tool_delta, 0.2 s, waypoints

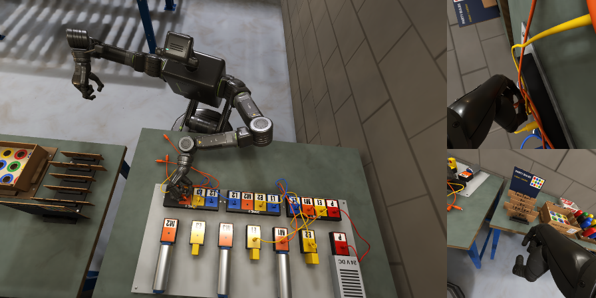R -496 758 654, 24 97 -9, -33 0 -94, 12, tips 18 27 106, 17 66 108, 7 43 74, -10 40 66, -21 39 59. L -86 868 226, 47 42 -78, 85 1 52, 1, tips 16 -35 107, 18 -57 109, 7 -46 62, -10 -43 55, -22 -42 51. Base. Camera 1742, 7 88 47, 100 -8 0

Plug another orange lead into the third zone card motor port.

R500500500500500500501t500500500i500500500m500500500r500500500l500500499 L498500499500500500499t502492496i502509495m500500500r500500500l500500500
